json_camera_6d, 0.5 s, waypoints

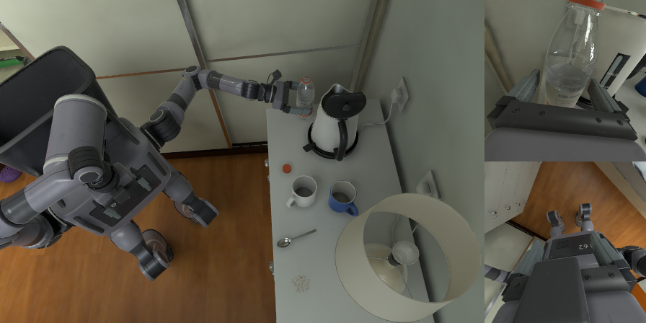R -295 100 849, 14 45 88, -70 68 -24, 94. L 236 -223 1167, 99 16 4, -13 89 -44, 94. Camera 1843, -13 -45 -88
{"right": {"position": [-0.295, 0.100, 0.849], "rotation": [0.705, 0.582, -0.405, -0.696, 0.677, -0.239], "gripper": 0.094}, "left": {"position": [0.236, -0.223, 1.167], "rotation": [0.109, -0.429, -0.897, -0.127, 0.888, -0.441], "gripper": 0.094}}

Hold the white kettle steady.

{"right": {"position": [-0.295, 0.100, 0.849], "rotation": [0.705, 0.581, -0.406, -0.696, 0.677, -0.239], "gripper": 0.094}, "left": {"position": [0.164, -0.215, 1.149], "rotation": [0.105, -0.425, -0.899, -0.128, 0.891, -0.436], "gripper": 0.094}}
